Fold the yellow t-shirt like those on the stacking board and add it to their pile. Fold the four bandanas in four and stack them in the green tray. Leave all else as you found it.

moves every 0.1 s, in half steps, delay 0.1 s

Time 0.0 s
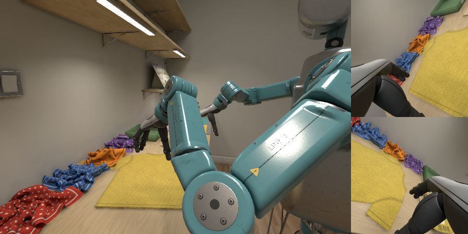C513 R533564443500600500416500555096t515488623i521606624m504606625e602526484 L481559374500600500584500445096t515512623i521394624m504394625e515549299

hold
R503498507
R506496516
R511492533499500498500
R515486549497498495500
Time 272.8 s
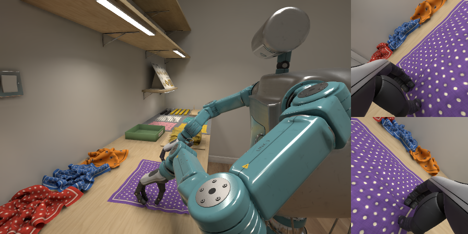C513 R492608447497600500402498520026t515528623i521569625m504570625e554548505 L478608379497600501598503480027t516472623i521430625m504429625e518552302

Rt500494502i500501501m500500501
Rt500497502i500499501m500498501 L502506500t499503502i500501501m500502501
Rt500498501i500499500m500499500 Lt500502501m500500501
Rt500505499i500495499m500497499 Lt500497500i500504499m500502500
Rt501510498i500491498m500495499 Lt501490498i500509498m500505499
Rt501510498m500496499 Lt501489498
Rt501508498m500497499 Lm500504499
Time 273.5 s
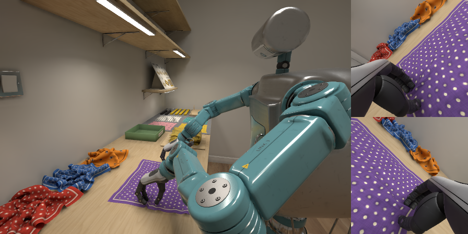C513 R492608447498600500402498520020t515531623i521565625m504567625e554548505 L478608380497600501598503480022t515470623i521434625m504432625e518552302

R500504500t500506499i500496499m500497500 L500504500t500494498i500504499m500503499
Lt500496499i500504499m500503500
R502504500m500498500
R500506500t500503500i500497500m500498500 L500504500t500498500
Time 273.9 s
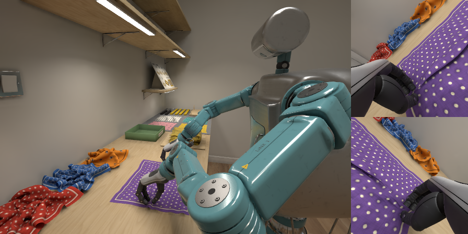C513 R492609447497600500402497520007t516539621i521560624m504563624e554548505 L478609379497600500598503480008t516460621i521440624m504436624e518552302

Rm500497500 L500506500t500497500i499503500m500502500
hold
R502508500t500503499i499497499m500497500 Lt500497499m500502500
Rt500504499i499496499m500497500 L500506498t500496499i500504499m500502500
Lt500495499m500502500
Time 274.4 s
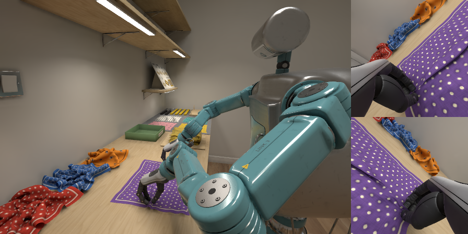C513 R492609447497600500402497520002t516542622i521557624m504559624e554548505 L478608380497600501598503480004t516459622i520441624m504440624e518553302

R502506500
Rt500505499i500496499m500498500 Li500505499m500502500
hold
Lt500495498
Rt500506498i500495499m500498500 L500506498t500494498i500506498m500502499
hold
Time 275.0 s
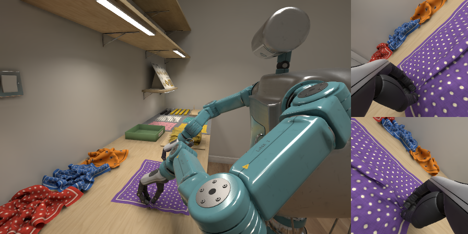C513 R492608447497600500402497520000t516542622i521557624m504558624e554548505 L478608380497600501598503480002t516459622i521442624m504441624e518552302

Rm500497500
Ri500494498m500497499
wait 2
L500506500
R502506500 L500504500
R502500500 L500498500
R502492500 L500490500500500498500
R500478500500500498500 L500478498
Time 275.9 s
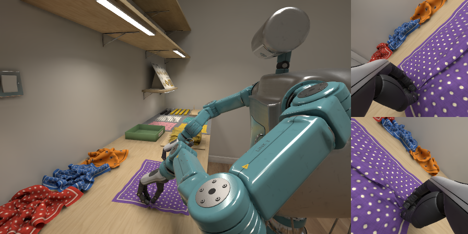C513 R492608447497600500402497520000t516542622i521556624m504556624e554548505 L478608380497600501598503480000t517457622i521442624m504442624e518552302

R500464502 L500464500500502498500
R498456501500500498500 L500456500499502498500
R500454500499500498500 L500452500m500502500
R500452500499500496500 L498450500499500498500
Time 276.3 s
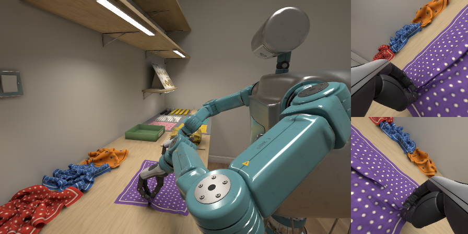C513 R492602447499600500402498520000t516542622i521556624m504556624e553545506 L478602379499600500598501480000t517457622i521442624m504442624e517550302

R500450500 L500452500499502496500
R500450498499504496500e487472501 L499452498499504496500i499506498e489470495
R503452497499508496500e484472498 L499452496499506496500
R506452491499508496500 L496452493499508496500
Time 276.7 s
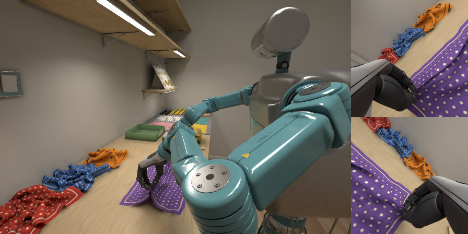C513 R493592447501600500402501521000t516542622i521556624m504556624e552540507 L478591379501600500598499478000t517457622i521442624m504443624e515545301

R510454486499510496500 L494454492499510494500t500495498
R512456482499510494500 L492456490499510494500
R515458481499510494500 L491458486497510495500
R517460479499510496500 L491460486497510495500
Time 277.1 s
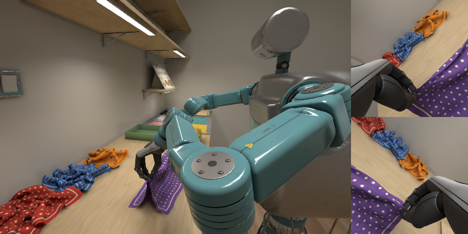C513 R495582445504600499404505528000t516542622i521556624m504556624e548536505 L477582378504600499596495472000t516457622i520443624m504443624e514539299

R518462477499510496500 L489460485499510496500
R520464476497510495500 L489464485499510496500
R523466473497510493500e476480478 L489468485499510496500
R525470471497512493500e473468475 L493472488497514493500
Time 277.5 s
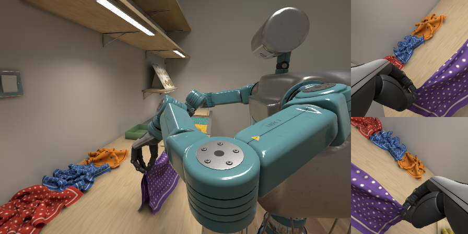C513 R499574440507600497407508535000t516542622i521556624m504556624e544534501 L475573374507600497593492465000t516457622i520443624m504443624e514534297

R528476470499516494500e472462473 L493474488497516493500
R530480468497520495500e474464471 L492478490497520495500
R531482466497522495500e473466467 L492482492497522495500
R533486467497522495500e475466467 L493486494497522495500
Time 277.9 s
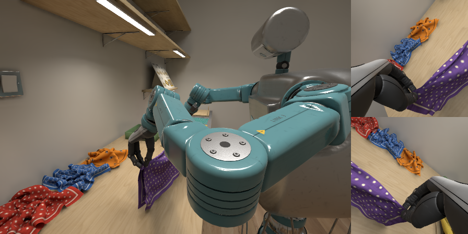C513 R504568434511599494411512545000t516542622i521556624m504556624e538527496 L474568372511599494588488455000t516457622i520443624m504443624e514531295

R532488469497522495500e477466466 L495488495497522495500
R533488467497522495500e479466468 L495488495497520497500
R535490467497520495500e480466464 L495488495499520498500
R535490467497520495500e482466463 L497492495499520498500
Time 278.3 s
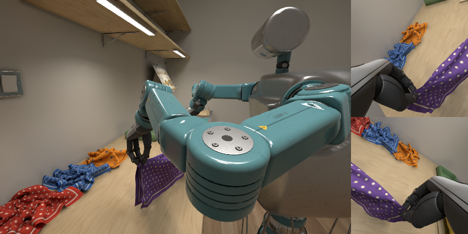C513 R510566428512599491419515557000t516542622i521556624m504556624e533520489 L473565370513599491581484443000t516457622i520443624m504443624e514529295

R535492467497518495500e485466461 L497494495497518497500
R535494465497518497500e485464457 L497494497497518497500
R532496469499516498500e487466460 L496496499497516495500
R529498472499514496500e491462467 L496498499499514496500
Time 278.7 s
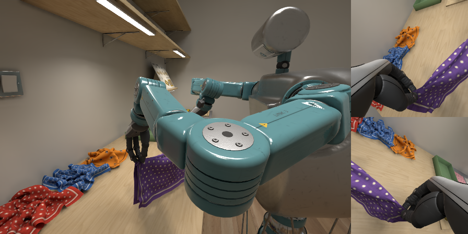C513 R519564419513598486429519568000t516542622i521556624m504556624e530512481 L472563369513598486571481432000t516457622i520443624m504443624e513528295

R524498477499512496500e494466472 L498498500499512498500
R518498484499510498500e497474479 L500500498498508500500
R511500490e499484487 L500500500498506500500
R503500495e500488498 L500500500
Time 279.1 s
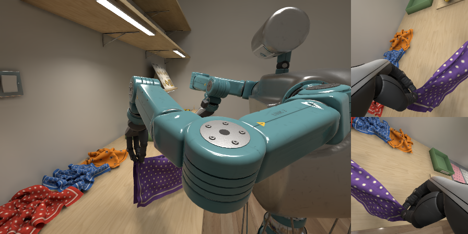C513 R524563415514598485436521574000t516542622i521556624m504556624e528506475 L472563369514598484564479426000t516457622i520443624m504443624e513528296

Re500496500
hold
hold
hold
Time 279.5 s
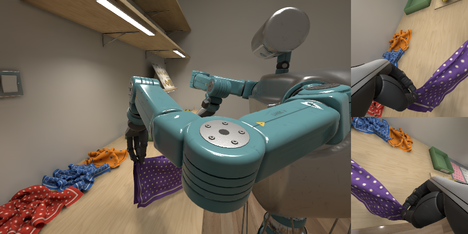C513 R525564414514598484437521574000t516542622i521556624m504556624e528505474 L472563369514598483563478425000t516457622i520443624m504443624e512528296

hold
hold
hold
hold
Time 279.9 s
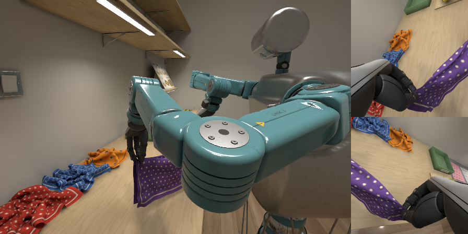C513 R524563414514598484437521574000t516542622i521556624m504556624e528505474 L472563369514598484563478425000t516457622i520443624m504443624e512528296

hold
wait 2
R500502500 L500502500
R500512500e493534503 L498512500e499532506
R500526500e485568501 L498526501e495570513
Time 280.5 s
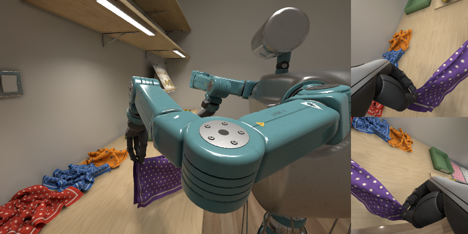C513 R524564414514598484437521574000t516542622i521556624m504556624e528505474 L472563369514598483563478425000t516457622i520443624m504443624e512528296

R498534500e482586500 L498536501500500498500e492588517
R498528500e484572498 L500530500e494578517
Re492538498 Le496554516
L502498499500500502500
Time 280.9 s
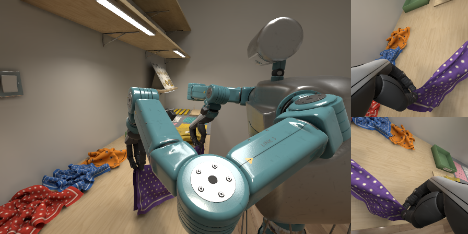C513 R524570414514598484437521574000t516542622i521556624m504556624e525520474 L471570369515598484563478425000t516457622i520443624m504443624e511543299

R502500500
hold
R500502500
L500502500
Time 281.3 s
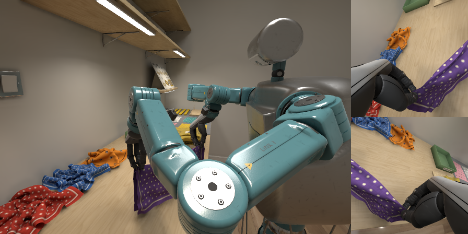C513 R524570414514598484437521574000t516542622i521556624m504556624e525521474 L472569369514598484563479425000t516457622i520443624m504443624e511546300

hold
hold
R497504503e502492509 L497504503
R494506509498500500500e505486514 L492508508
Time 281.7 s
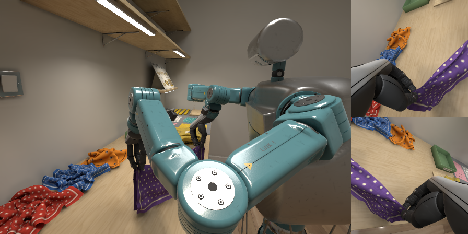C513 R524570414514598484437521574000t516542622i521556624m504556624e525521473 L472569369514598484563479425000t516457622i520443624m504443624e511546300

R490510514e508480520 L487512513
R487514521e510474527 L481516518498498500500
R481518526498500500500e513472530 L478518524
R479520530e515474532 L475522527
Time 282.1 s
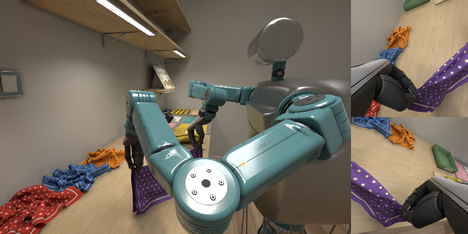C513 R522572417514598483437522574000t516542622i521556624m504556624e526517477 L469572372515597483563478426000t516457622i520443624m504443624e510546303

R474522531e515478532 L472524530
R474522531e512494526 L472524530500500500500
R474524531e511506529 L474524531
R474524531 L477524529
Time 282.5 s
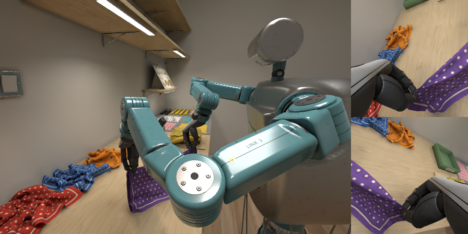C513 R517577424515597483437523574000t516542622i521556624m504556624e529513484 L463577378515597483563477426000t516457622i520443624m504443624e507548310

R475526529 L477524529
R477528527 L477528529
R477528527 L475530527
R477528527 L477530527
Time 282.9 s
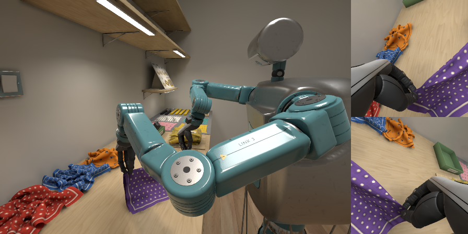C513 R512582430515597483437523574000t516542622i521556624m504556624e531516489 L458583384515597483563477426000t516457622i520443624m504443624e506549317

R477530527 L477530527
R477530527 L477530527
R477532527 L477530525
R477530527 L477530525
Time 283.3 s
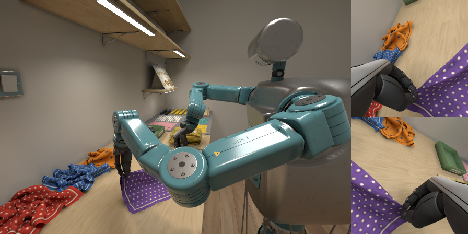C513 R507589435515597483437523574000t516542622i521556624m504556624e533520493 L453589390515597483563477426000t516457622i520443624m504443624e505550324

R477530525 L479530526
R477532525498502500500 L477532525500500500500
R477532525 L477532525498500500500
R479532528 L477532527
